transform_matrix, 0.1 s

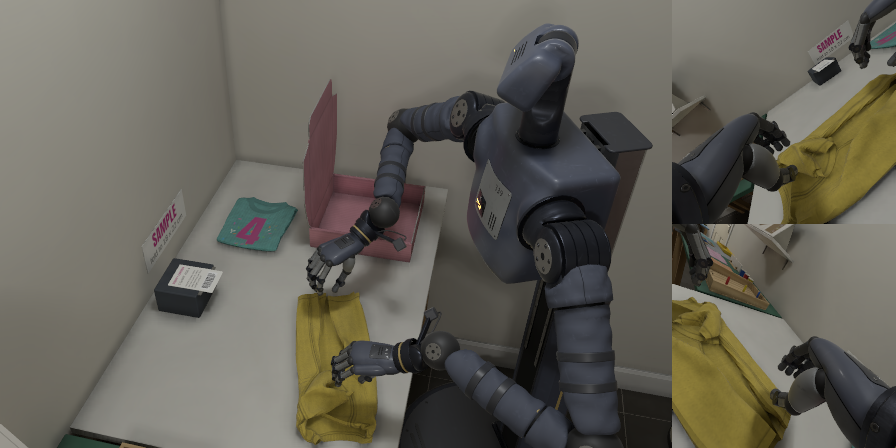R 427 -136 104, 33 17 -93, 88 31 37, 30, tips 15 24 124, 21 69 126, 4 69 125, -12 70 122, -28 72 109. L 425 126 110, 33 -19 -93, -86 36 -38, 30, tips 15 -24 124, 21 -69 125, 4 -70 125, -13 -70 121, -28 -72 110. Base. Camera 639 1026 1264, -15 -76 -63, -98 19 0
right matrix: -0.351 0.876 0.331 0.427 0.935 0.309 0.173 -0.136 0.050 0.370 -0.928 0.104; gripper: 0.030; thumb: 0.015 0.024 0.124; index: 0.021 0.069 0.126; middle: 0.004 0.069 0.125; ring: -0.012 0.070 0.122; little: -0.028 0.072 0.109
left matrix: -0.401 -0.855 0.328 0.425 -0.915 0.356 -0.190 0.126 0.045 -0.376 -0.925 0.110; gripper: 0.030; thumb: 0.015 -0.024 0.124; index: 0.021 -0.069 0.125; middle: 0.004 -0.070 0.125; ring: -0.013 -0.070 0.121; little: -0.028 -0.072 0.110
base: 0.000 0.000 0.000

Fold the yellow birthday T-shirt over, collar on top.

right matrix: -0.428 0.865 0.262 0.422 0.902 0.390 0.185 -0.118 0.057 0.315 -0.947 0.108; index: 0.020 0.070 0.125; little: -0.027 0.071 0.109
left matrix: -0.522 -0.813 0.259 0.435 -0.851 0.476 -0.223 0.137 0.058 -0.337 -0.940 0.112; thumb: 0.016 -0.024 0.124; index: 0.021 -0.070 0.125; ring: -0.013 -0.069 0.122
